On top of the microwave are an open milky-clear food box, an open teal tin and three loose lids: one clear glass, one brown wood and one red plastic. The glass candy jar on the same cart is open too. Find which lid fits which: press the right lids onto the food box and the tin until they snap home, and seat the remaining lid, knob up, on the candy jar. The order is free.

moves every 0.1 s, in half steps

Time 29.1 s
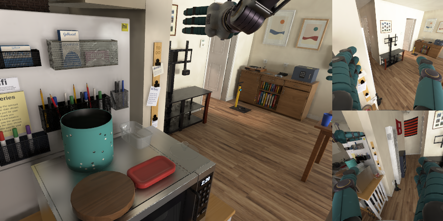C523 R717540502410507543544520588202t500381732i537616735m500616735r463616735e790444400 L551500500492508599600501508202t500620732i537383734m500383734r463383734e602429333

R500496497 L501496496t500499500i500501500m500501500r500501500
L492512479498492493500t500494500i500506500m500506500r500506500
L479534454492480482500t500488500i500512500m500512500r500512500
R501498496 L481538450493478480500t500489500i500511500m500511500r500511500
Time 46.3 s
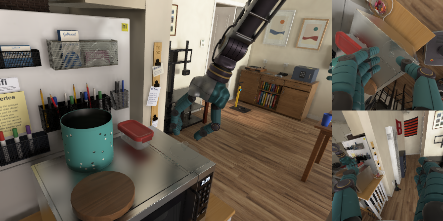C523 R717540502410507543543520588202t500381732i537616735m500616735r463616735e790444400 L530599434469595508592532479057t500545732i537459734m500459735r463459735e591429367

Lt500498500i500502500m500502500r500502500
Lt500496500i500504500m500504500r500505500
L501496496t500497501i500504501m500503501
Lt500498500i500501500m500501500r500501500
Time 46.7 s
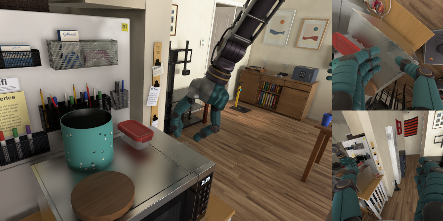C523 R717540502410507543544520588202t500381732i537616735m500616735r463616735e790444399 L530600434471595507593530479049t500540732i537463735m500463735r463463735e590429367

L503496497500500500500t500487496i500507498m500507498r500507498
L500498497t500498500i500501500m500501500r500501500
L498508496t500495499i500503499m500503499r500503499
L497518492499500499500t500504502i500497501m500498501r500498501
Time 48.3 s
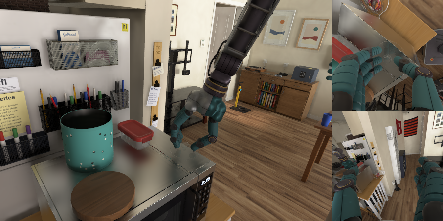C523 R717540502410507543544520588202t500381732i537616735m500616735r463616735e790444399 L529612433471596506593530479036t500534732i537470735m500469735r463469735e583433375

Lt500489500i500512500m500512500r500512500
Lt500499500i500500499m500501500r500500499
Lt500497498i500499499m500502498r500499499
Lt500492496i500500499m500505497r500500499
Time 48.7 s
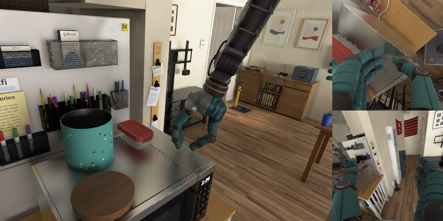C523 R717540502410507543544520588202t500381732i537616735m500616735r463616735e790444399 L529612433471596506593530479030t500530732i537474734m500472735r463474734e583433375

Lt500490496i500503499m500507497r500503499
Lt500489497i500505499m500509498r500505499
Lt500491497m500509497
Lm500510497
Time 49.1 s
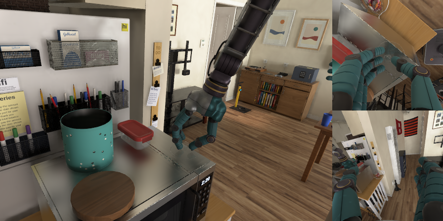C523 R717540502410507543544520588202t500381732i537616735m500616735r463616735e790444399 L529612433471596506593530479028t500527731i537479733m500471735r463478733e583433375

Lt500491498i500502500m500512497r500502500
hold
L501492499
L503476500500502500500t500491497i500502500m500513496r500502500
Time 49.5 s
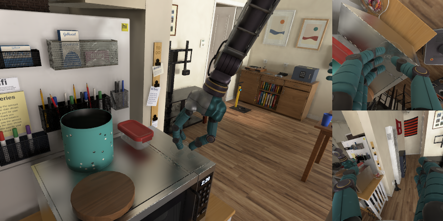C523 R717540502410507543544520588202t500381732i537616735m500616735r463616735e790444399 L529611433471596506593530479028t500527731i537480733m500471736r463480733e583433375

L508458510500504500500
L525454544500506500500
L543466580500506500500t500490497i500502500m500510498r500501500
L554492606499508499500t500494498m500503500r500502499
